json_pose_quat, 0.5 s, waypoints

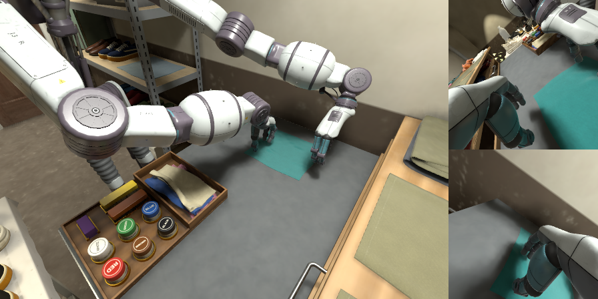R 570 284 40, 0 1 -100, 17 98 1, 61, tips 22 18 154, 29 99 155, 6 99 154. L 807 279 87, 11 -2 -99, 19 98 0, 63, tips 21 -16 153, 30 -100 155, 6 -100 155. Base. Camera 804 -412 606, -39 66 -64, 87 50 -2
{"right": {"position": [0.570, 0.284, 0.040], "rotation": [0.001, 0.087, 0.996, 0.005], "gripper": 0.061, "thumb": [0.022, 0.018, 0.154], "index": [0.029, 0.099, 0.155], "middle": [0.006, 0.099, 0.154]}, "left": {"position": [0.807, 0.279, 0.087], "rotation": [0.056, 0.095, 0.994, -0.004], "gripper": 0.063, "thumb": [0.021, -0.016, 0.153], "index": [0.030, -0.100, 0.155], "middle": [0.006, -0.100, 0.155]}, "base": [0.000, 0.000, 0.000]}

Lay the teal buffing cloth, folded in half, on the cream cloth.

{"right": {"position": [0.570, 0.323, 0.043], "rotation": [-0.004, 0.094, 0.996, 0.003], "gripper": 0.064, "thumb": [0.022, 0.016, 0.154], "index": [0.029, 0.101, 0.155], "middle": [0.006, 0.100, 0.154]}, "left": {"position": [0.764, 0.301, 0.062], "rotation": [0.019, 0.093, 0.995, -0.006], "gripper": 0.064}}
